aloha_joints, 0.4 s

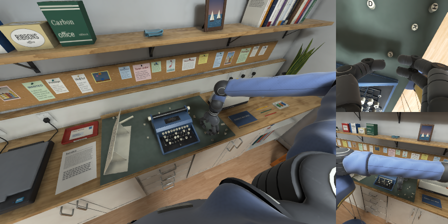R joints 93 75 -115 122 -71 -11 -61, 532 -489 73, 0 0 -100, -96 -27 0, 24, tips 0 -26 159, 15 21 160, -15 21 160. Torso joints 781. Base. Head -20 45. Camera 131 -37 799, 66 -24 -71, -34 -94 0
[1.620, 1.313, -2.004, 2.123, -1.232, -0.193, -1.073, 0.16, 0.000, -0.026, 0.159, 0.015, 0.021, 0.160, -0.015, 0.021, 0.160, 0.781, 0.000, 0.000, 0.000, -0.348, 0.785]

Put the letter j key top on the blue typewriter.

[1.607, 1.307, -1.995, 2.116, -1.229, -0.190, -1.408, 0.12, 0.000, -0.021, 0.159, 0.015, 0.020, 0.159, -0.015, 0.020, 0.159, 0.781, 0.000, 0.000, 0.000, -0.347, 0.784]
